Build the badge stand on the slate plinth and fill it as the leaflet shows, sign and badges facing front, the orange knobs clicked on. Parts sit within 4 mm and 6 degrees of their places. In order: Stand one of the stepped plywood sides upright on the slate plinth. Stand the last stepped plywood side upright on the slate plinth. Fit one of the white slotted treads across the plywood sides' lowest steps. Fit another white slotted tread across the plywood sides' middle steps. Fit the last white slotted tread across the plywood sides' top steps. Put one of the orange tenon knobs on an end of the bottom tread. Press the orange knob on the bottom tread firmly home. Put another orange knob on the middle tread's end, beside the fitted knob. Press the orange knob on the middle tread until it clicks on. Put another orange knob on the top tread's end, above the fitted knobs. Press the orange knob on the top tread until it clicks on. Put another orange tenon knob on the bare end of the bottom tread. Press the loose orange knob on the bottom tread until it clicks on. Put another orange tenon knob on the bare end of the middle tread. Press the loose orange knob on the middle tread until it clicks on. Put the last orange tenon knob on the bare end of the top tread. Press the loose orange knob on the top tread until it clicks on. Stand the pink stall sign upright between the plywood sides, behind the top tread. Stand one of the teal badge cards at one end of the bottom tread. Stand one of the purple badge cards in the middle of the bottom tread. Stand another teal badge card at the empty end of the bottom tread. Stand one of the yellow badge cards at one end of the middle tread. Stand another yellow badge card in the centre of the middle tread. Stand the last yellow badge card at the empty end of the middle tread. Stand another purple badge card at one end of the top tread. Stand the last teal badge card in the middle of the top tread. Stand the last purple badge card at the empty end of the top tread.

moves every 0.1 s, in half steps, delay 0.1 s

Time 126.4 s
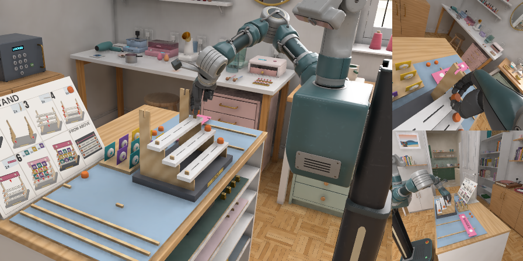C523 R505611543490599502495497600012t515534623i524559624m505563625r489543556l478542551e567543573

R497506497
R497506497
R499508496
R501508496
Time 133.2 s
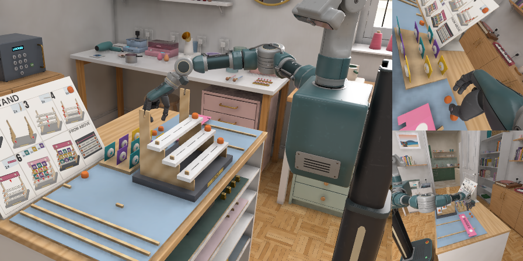C523 R467638580501600499404501473030t515524625i523570625m506569625r490540566l478539559e570577584

R492540500502492500500e477524493
R498526498
R502512498502500500500
hold
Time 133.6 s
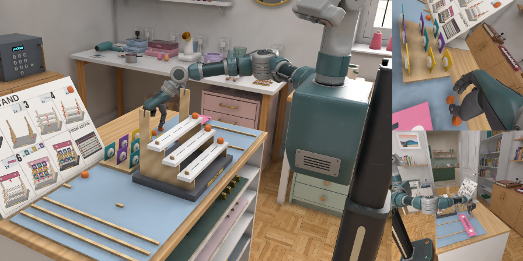C523 R466645580501600500405501469030t515524625i523570625m506569625r490540566l478539559e568580584

hold
hold
R501502496
R501508496
R500516498
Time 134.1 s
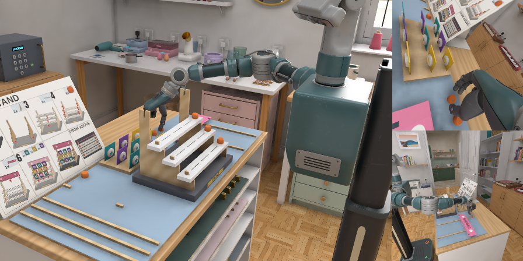C523 R466646580501600500405501469030t515524625i523570625m506569625r490540566l478539559e568580583

R500520498
R501518496
R501512496
hold
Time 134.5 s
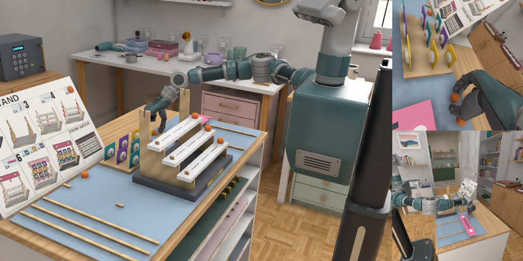C523 R466650581501600500405501469030t515524625i523570625m506569625r490540566l478539559e567582583

hold
Rt500503500i500497500m500497500
Rt500506500i500495500m500495500
Ri500495500m500495500
Rt500505500i500494500m500495500
